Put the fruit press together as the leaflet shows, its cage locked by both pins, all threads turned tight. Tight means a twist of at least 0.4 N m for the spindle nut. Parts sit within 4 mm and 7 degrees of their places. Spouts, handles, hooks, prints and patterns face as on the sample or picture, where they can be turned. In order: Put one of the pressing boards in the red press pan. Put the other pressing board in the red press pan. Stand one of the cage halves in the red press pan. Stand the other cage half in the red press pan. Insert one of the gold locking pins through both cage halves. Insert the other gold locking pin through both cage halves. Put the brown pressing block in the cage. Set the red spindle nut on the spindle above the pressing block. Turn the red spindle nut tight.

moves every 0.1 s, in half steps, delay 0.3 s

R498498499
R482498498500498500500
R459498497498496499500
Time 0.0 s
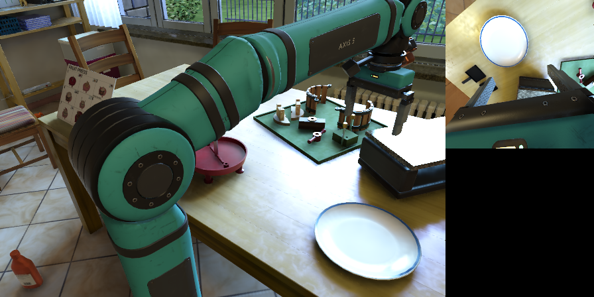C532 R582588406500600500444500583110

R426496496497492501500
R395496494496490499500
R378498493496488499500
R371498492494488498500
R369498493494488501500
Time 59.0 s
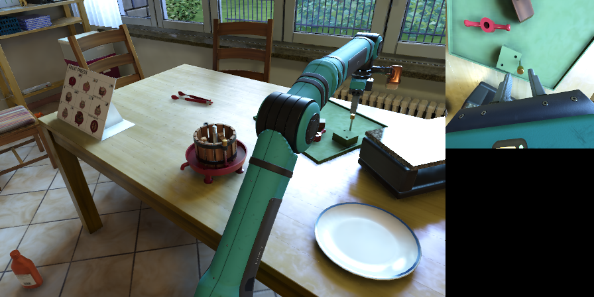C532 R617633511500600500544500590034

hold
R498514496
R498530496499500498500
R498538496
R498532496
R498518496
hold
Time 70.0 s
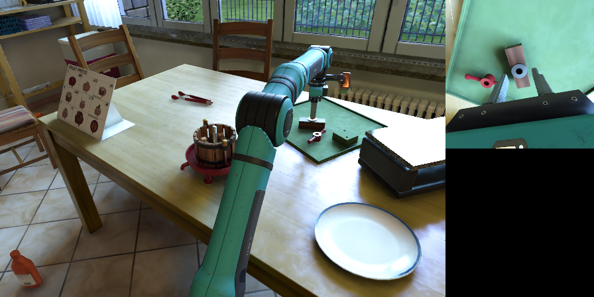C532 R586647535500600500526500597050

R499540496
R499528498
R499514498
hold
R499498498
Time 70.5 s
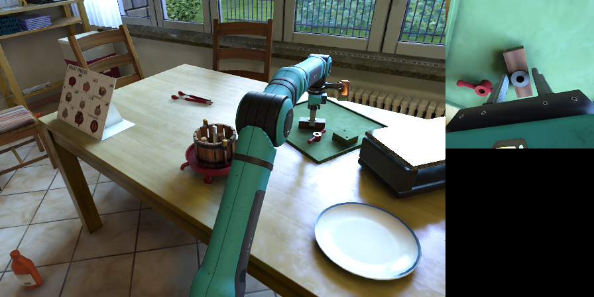C532 R586656534499600500525500597050

R499496498502500499474
hold
hold
hold
hold
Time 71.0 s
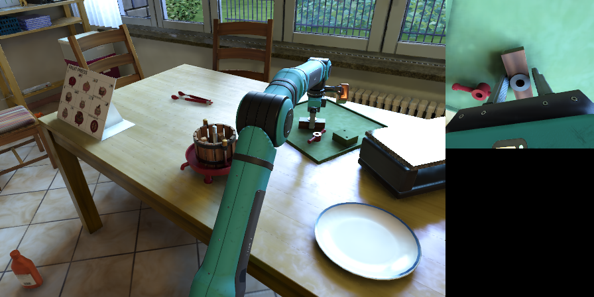C532 R586658534499600500525500597042

hold
R495470495
R487444491500498500500
R460420474500492500500
R432414456500486500500
R407422441500482500500
R397430433500480500500
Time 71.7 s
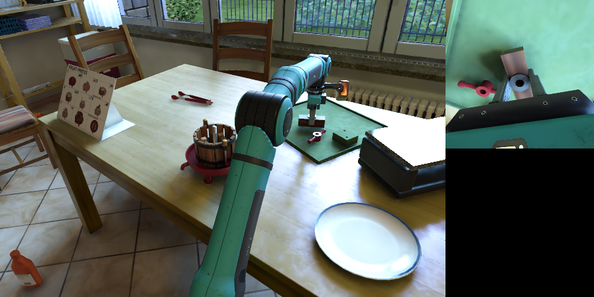C532 R584653534499600500524500597035

R391444430500478500500
R387450429500478500500
R388450427500478500500
R387450428500478502500
R388450428500478502500
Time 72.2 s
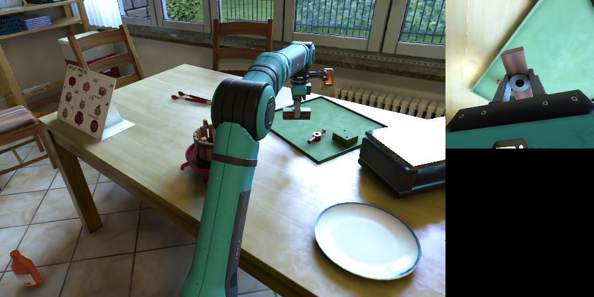C532 R564638521500600500510500599035

R387450428500478502500
R387450429500478500500
R387450427500478500500
R387450427500476500500
R388450428500478502500
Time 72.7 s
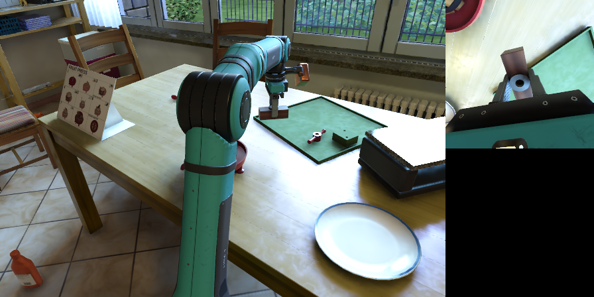C532 R541629507499600500495500600035

R388450428500478502500
R387452430500478502500
R387452428500478500500
R388456428500478500500
R391468430499478502500
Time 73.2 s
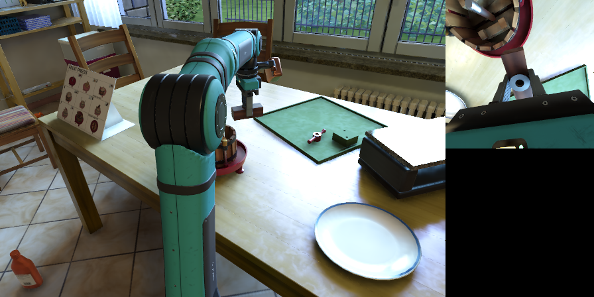C532 R514618490499600500476500597035

R403484438499480502500
R429504456499486502500
R459516475500492500500
R483516488
hold
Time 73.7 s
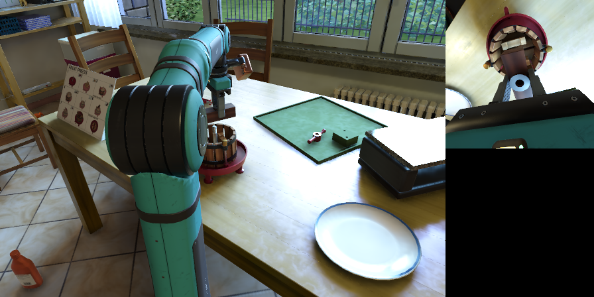C532 R491612476499600500461500592035

R497500497
hold
hold
R502506496500504500500
R503514497499506502500
R503522497
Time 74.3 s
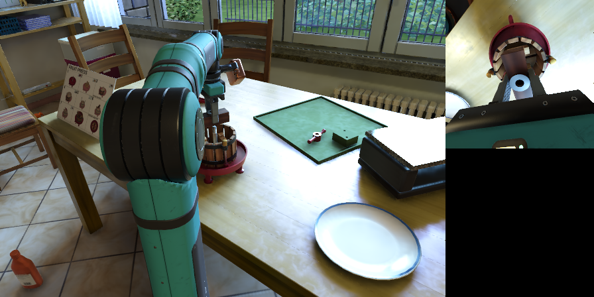C532 R487615474499600500459500591035

R501526498
R499538497
R500552496
R499558497
R500554496
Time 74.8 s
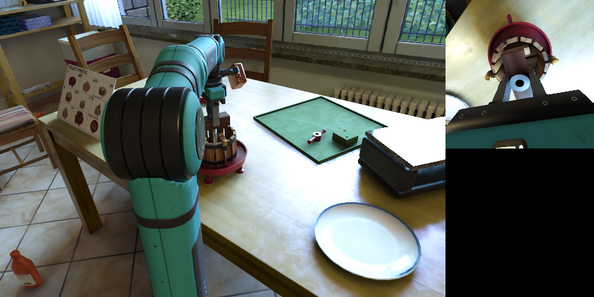C532 R488619474499600500461500592036

R499542497
R500532496
R499518497
hold
hold
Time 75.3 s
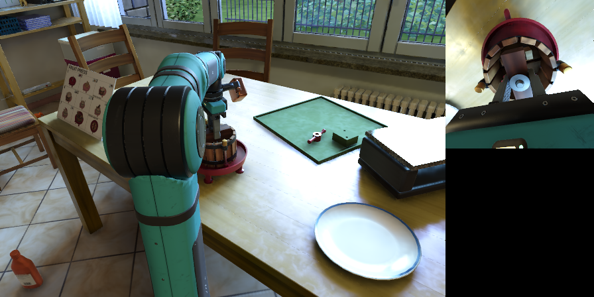C532 R488630474499600499461500592035

R499500497502502501513
hold
hold
R499496497500500500500
R499492497
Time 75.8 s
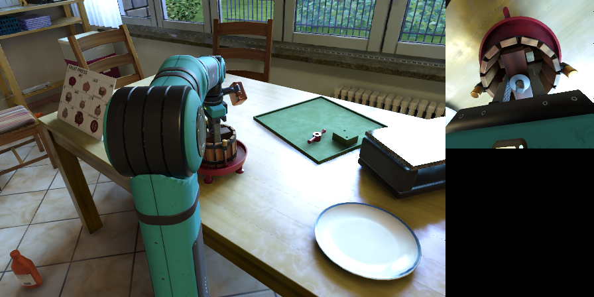C532 R488633474499600500461500592044

R499470497
R499446497
R501416498
R508406501
R544434513
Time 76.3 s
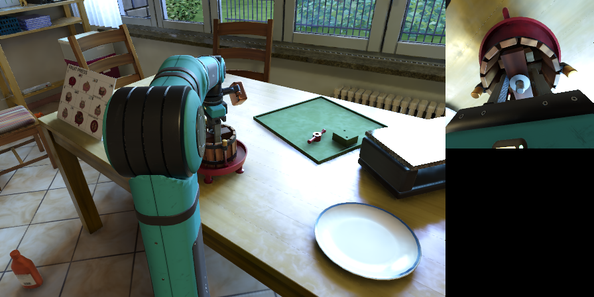C532 R488632474499600500462500592048

R583476529
R613514541
R621532543
R621540541501500498500
R622544541
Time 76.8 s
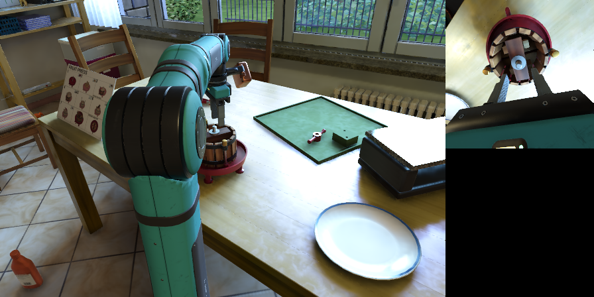C532 R494618476499600500462499592048

R621544541
R621546543
R621544543
R621544543
R621544541
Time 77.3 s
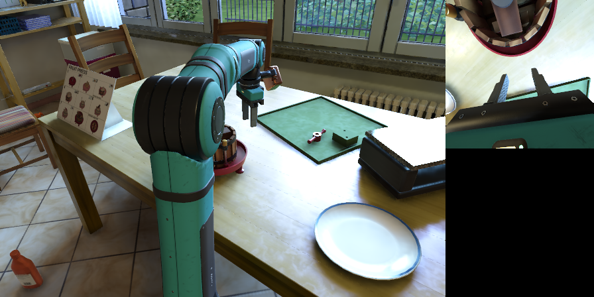C532 R521627486498600500462500592048

R619544541
R619544541
R619544542
R621544543
R619542543
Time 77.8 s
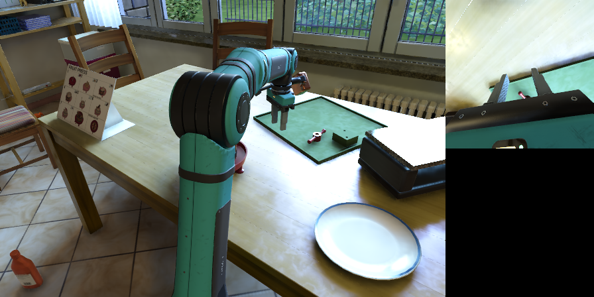C532 R547637496499600500462500592048

R611540540
R601534533
R578526525501500498500
R554516517
R527508508
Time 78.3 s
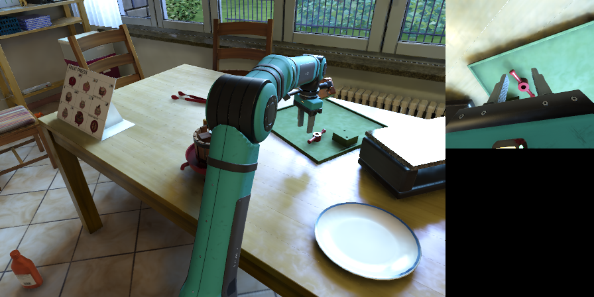C532 R573647506499600500462500592048

R512500503
hold
hold
hold
R499514497501500498500
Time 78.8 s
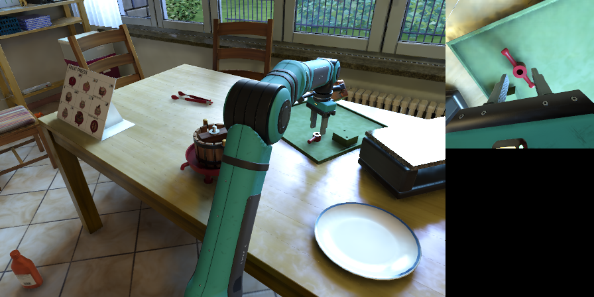C532 R585651510499600500462500592048

R499530497
R499538497
R499532497
R499518497
hold
hold
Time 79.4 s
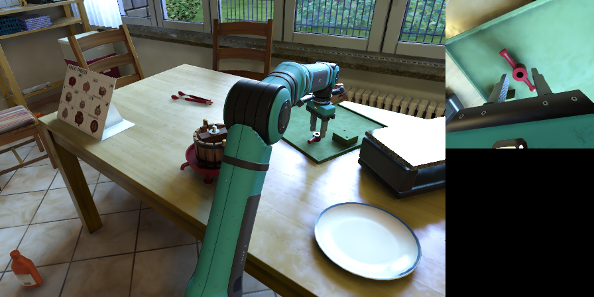C532 R585656510500600500462500592048

R499496497500500500472
hold
hold
hold
hold
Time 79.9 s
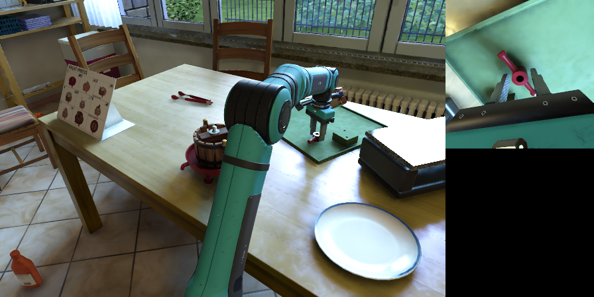C532 R585659510500600500462500592034

hold
R498470499
R493444497500496500500
R463424485500484500500
R430422471501468498500
R402432460500458500500
R392440457500454500500
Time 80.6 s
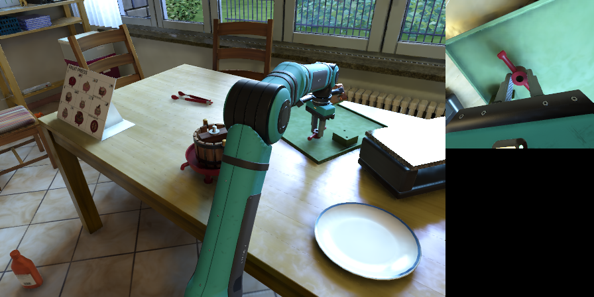C532 R584653510500600500460500592029

R390450458500452500500
R390454458502452501500
R390454457502452501500
R391454457500452503500
R391454457498452501500
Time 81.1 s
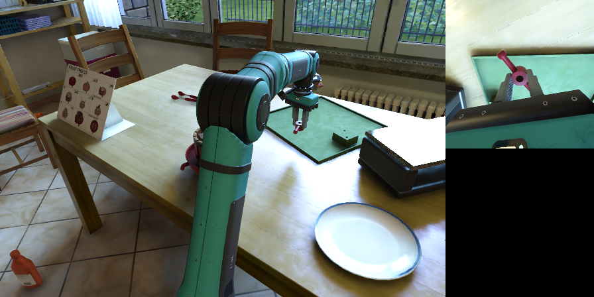C532 R563640502501600500433501574029

R389454459500452500500
R389454457500452500500
R389452456500452500500
R390454455499452503500
R389454457499454503500
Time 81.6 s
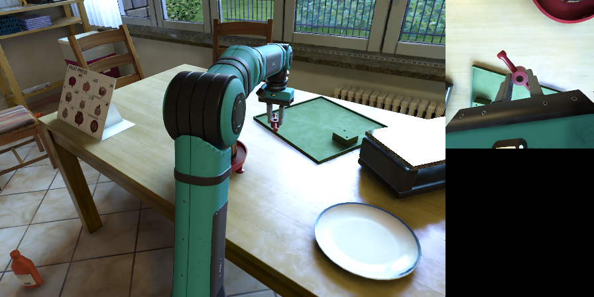C532 R539631493501600500411501545029

R390454458501454502500
R389454458500452500500
R389454457500452500500
R391456457500452500500
R397464458500456502500
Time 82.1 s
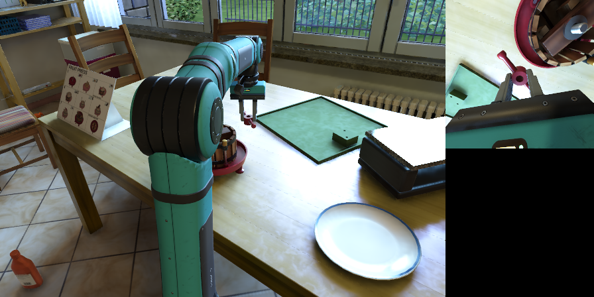C532 R515622484500600500401500510029

R407472464500460502500
R429486473500470502500
R453498481500480502500
R476504489499490502500
R489502495
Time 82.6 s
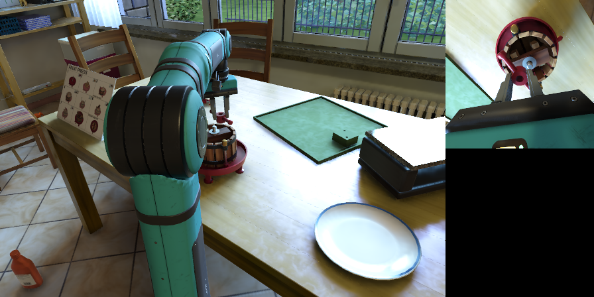C532 R492615476501600501403501476029

R497498497500498500500
R499496497
hold
hold
R501504498
R501512496
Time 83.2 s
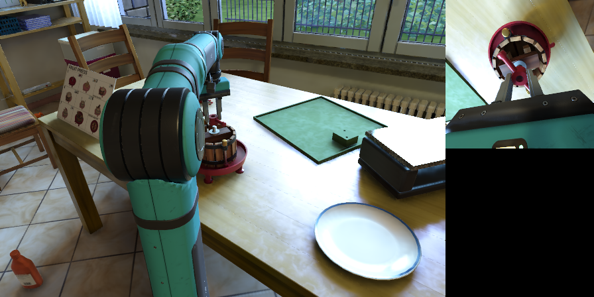C532 R488615474500600500405500470029

R501518496
R501516498500508500500
R501508498500544500500
R501502498500584500500
R499500498500616500500
R498500498502628500500
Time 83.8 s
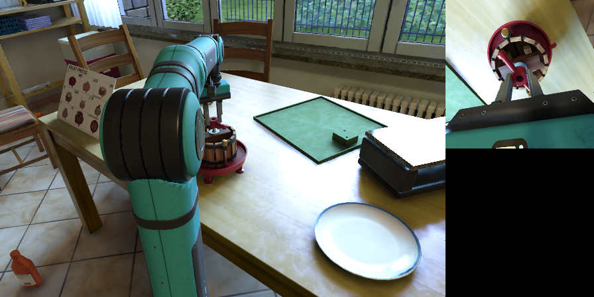C532 R488618474500600500404500471029

R500500498502634500500
R501500496502634499500
R501498497502634499500
R500498497502634499500
R500498497501632498500
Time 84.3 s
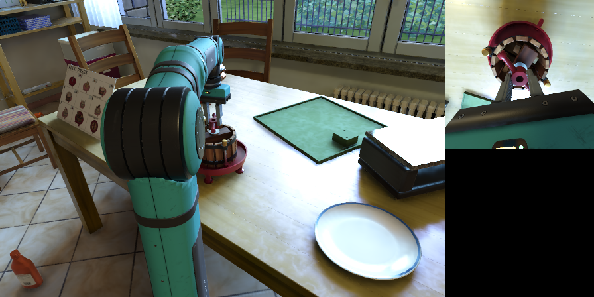C532 R488619474500600499412500548029

R500498496501624498500
R501498496500584498500
R500498496500542498500
hold
R501498496502502498500
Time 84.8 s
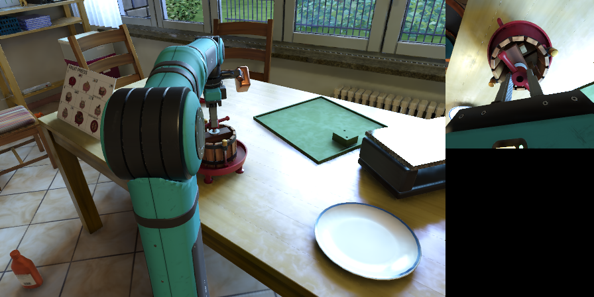C532 R488619474499600500485500599029

hold
hold
R501500496502500498540
R501500496502500498540
R499498496500498498540
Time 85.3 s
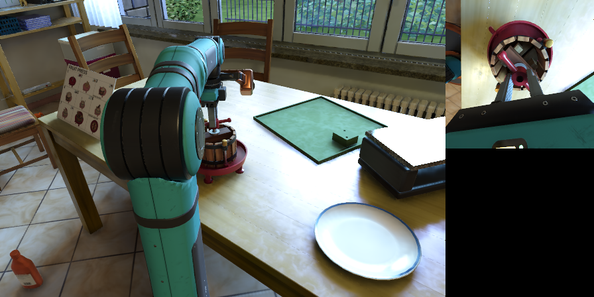C532 R488619474499600500513500599029

R498496498500498498540
R498496498500500500528
R500498498
R505498491500498500500
R534502465500488500500
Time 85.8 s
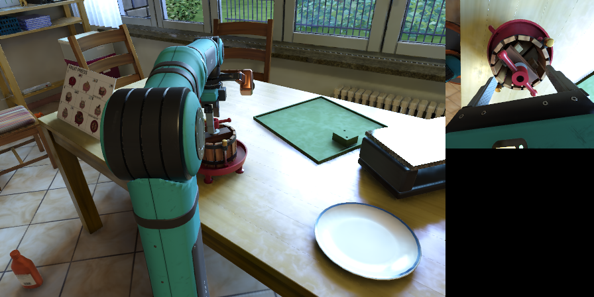C532 R488619474500600500513500599110

R562504435500480500500
R570502408502474500500
R552500400502472500500
R514498401500470498500
R482500412500470498500
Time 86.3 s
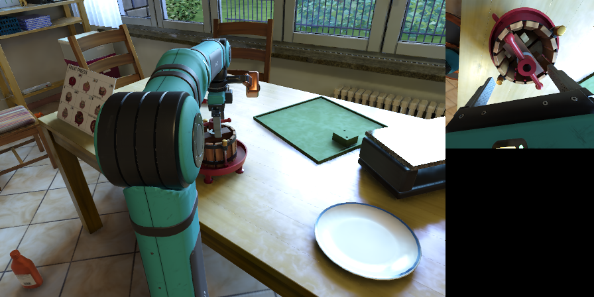C532 R495620467500600500506500600110

R447500437500470498500
R429498467500470500500
R422498508500470500500
R430500543500470500500
R454500575500470500500
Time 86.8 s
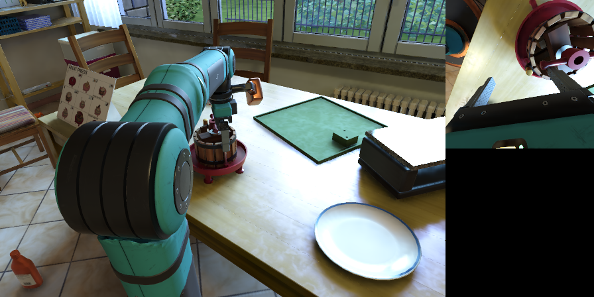C532 R494621449500600501483500599110

R485500592499470502500
R526500594499470502500
R560500585500470500500
R590498558500470500500
R603498528502472501500
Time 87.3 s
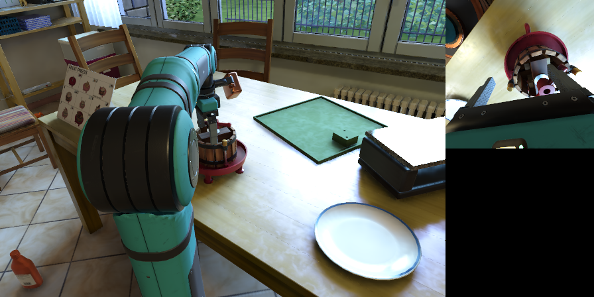C532 R484621462500600500461500592110

R604498488502472501500
R590498455501472498500
R561498428501470498500
R527498415501470498500
R485498418501470498500
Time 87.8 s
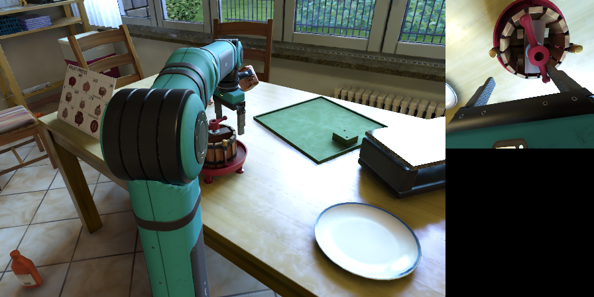C532 R503621470499600500441500581110

R453498433500470500500
R428500467499470499500
R418500501499470499500
R420500542500470500500
R436500572500472500500
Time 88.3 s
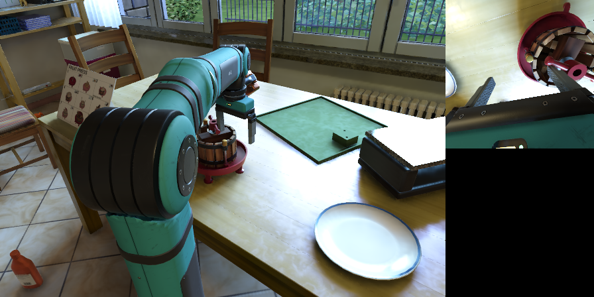C532 R506621456500600501426500567110

R469498595499470503500
R503500606499470503500
R542500598501470502500
R570500579500472500500
R591498543502472499500
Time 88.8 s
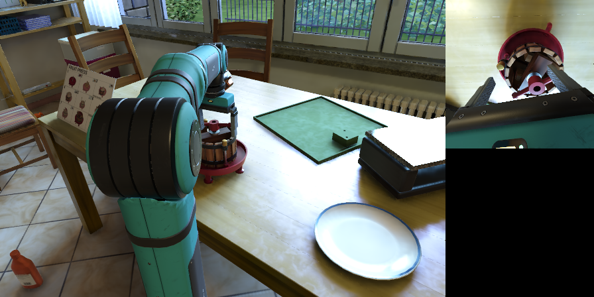C532 R491622467501600500411501546110

R598498509502470499500
R587498470502470499500
R567498442500470500500
R528498424500472500500
R491496420500472500500
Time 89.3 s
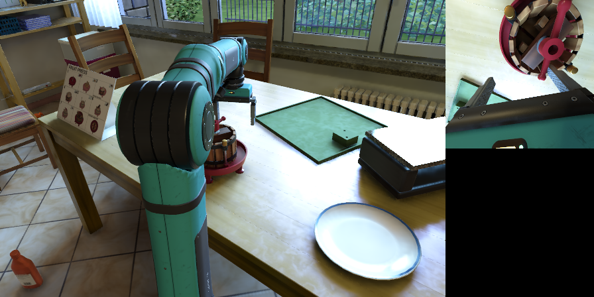C532 R508622479500600500403500525110

R452498434500472498500
R425500455500470498500
R409500493500470500500
R408500526500470500500
R423500565500470502500
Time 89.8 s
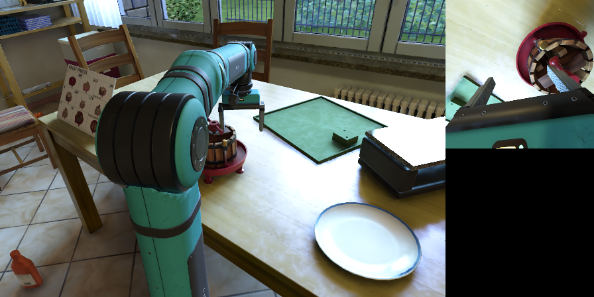C532 R511622466500600500400500505110

R444500591500470502500
R482500605500470502500
R516498604500470500500
R553498584500470500500
R575498558502472501500
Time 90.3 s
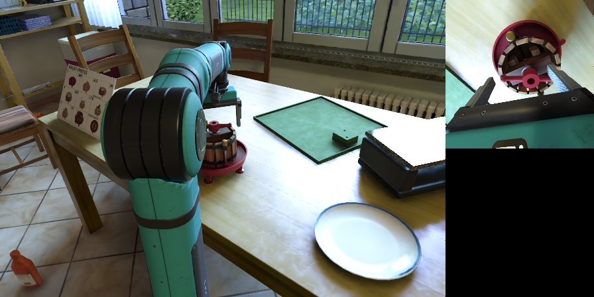C532 R493623476500600500402500480110

R586498519502472501500
R583498484502472501500
R562498448500470500500
R533498427501470498500
R492498418501470498500
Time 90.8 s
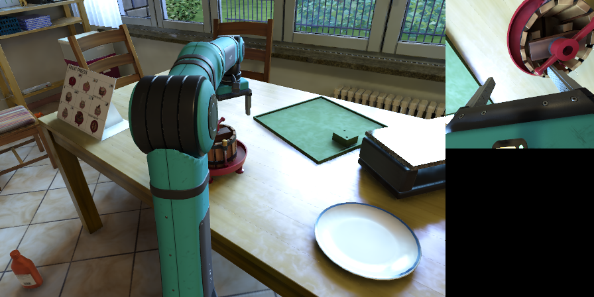C532 R506623490500600500409500458110

R458498423501470498500
R423498446500472500500
R403498473500470500500
R395500515499470502500
R403500545499470501500
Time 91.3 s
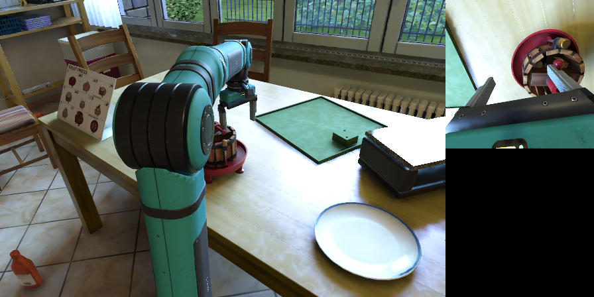C532 R507623475500600501421501439110

R428500561499476501500
R454498556500482500500
R478498535500490500500
hold
hold
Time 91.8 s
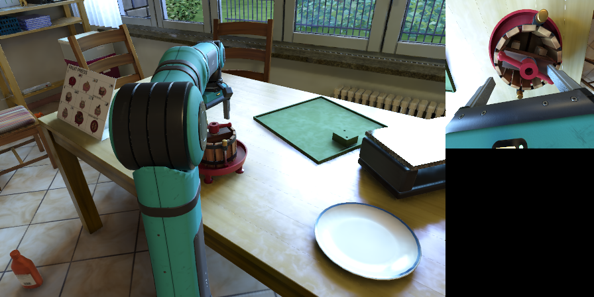C532 R488624481500600500436500423110

hold
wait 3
R503496485
R505496468
R510496451
R510496446
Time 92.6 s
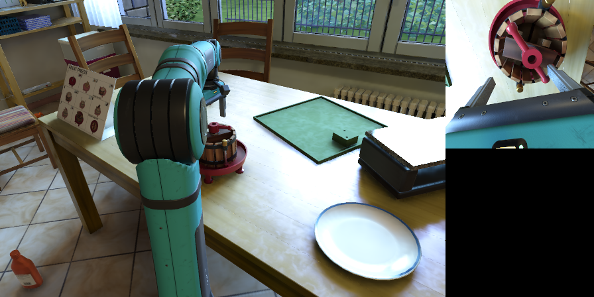C532 R486624485500600500438500421110

R510496454
R507496467
R504498482
hold
R499498496
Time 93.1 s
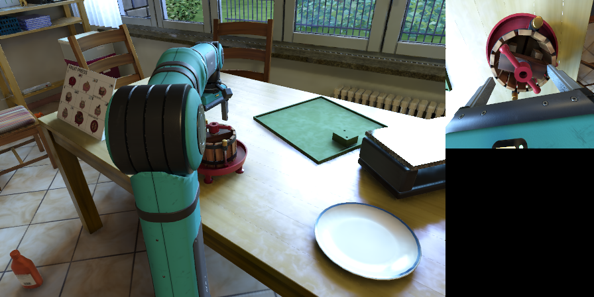C532 R488624476500600500438500422110

R498496497501498502460
R498496497501498502460
R500496497500500500460
R500498497500500500460
R500498497500500500460
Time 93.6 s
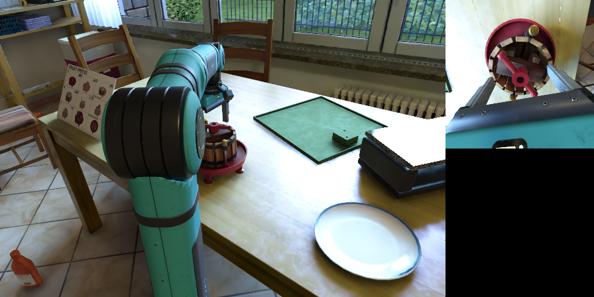C532 R488624474500600500438500421106

R500498497500500500472
hold
hold
R500498500502502499500
R500502500502516499500
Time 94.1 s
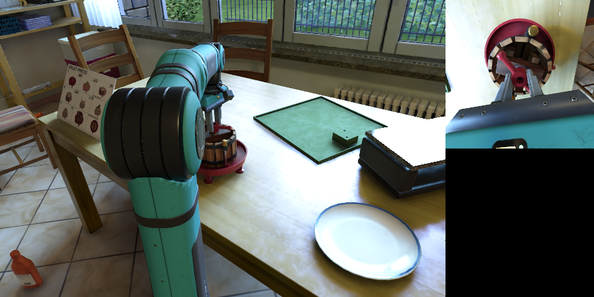C532 R488624474500600500439500421029

R500506500500534500500
R502506499500560500500
R501506499500582500500
R501506499500596500500
R501506498500598500500
R501506498500582500500
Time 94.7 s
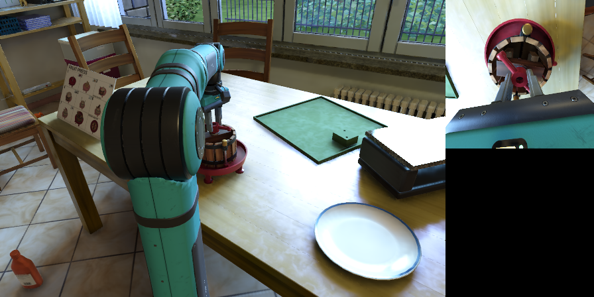C532 R488624474500600500426500433029

R501506498500562500500
R500506498500536500500
R500506498500518500500
hold
hold
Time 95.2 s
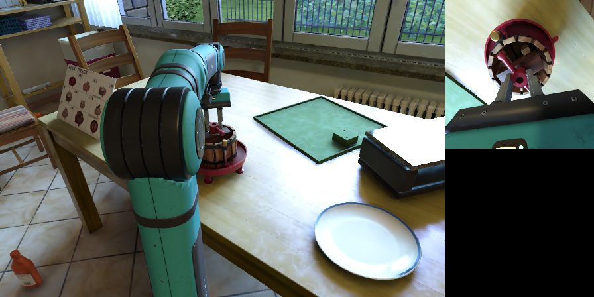C532 R488624474500600500400500491029

hold
R500506500500514500500
R500506500500526500500
R500506500500526500500
hold
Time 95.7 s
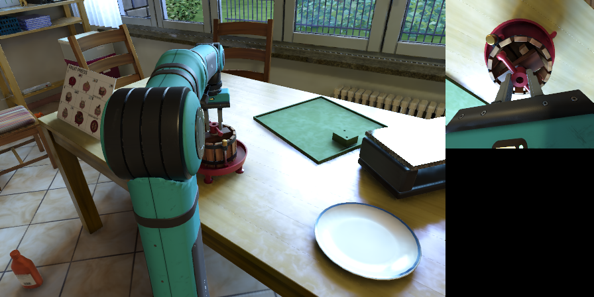C532 R488624474500600500400500499029

hold
hold
R502506500500514500500
R502506500500524500500
R502506500500524500500
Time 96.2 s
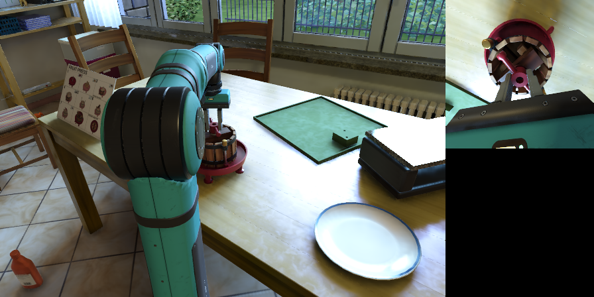C532 R488624474500600500401500512029

hold
hold
hold
R500506500500516500500
R500506500500528500500
